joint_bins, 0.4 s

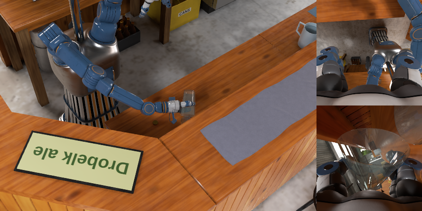R joints -1 95 38 38 54 31 80, 704 215 140, 44 89 -9, -44 13 -89, 60, tips 0 -41 115, 16 41 117, -15 41 117. L joints -24 13 -6 57 -20 115 100, 396 209 566, 0 0 -100, 0 -100 0, 115, tips 0 72 116, 15 -71 117, -15 -71 117. Torso joints 259. Camera 1545 -707 1755, -46 39 -80, 61 79 4

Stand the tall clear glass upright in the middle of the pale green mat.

133 93 126 168 125 106 119 100 128 128 128 128 128 128 128 128 128 128 128 128 128 128 128 128 255 128 128 128 128 128 128 128 128 128 128
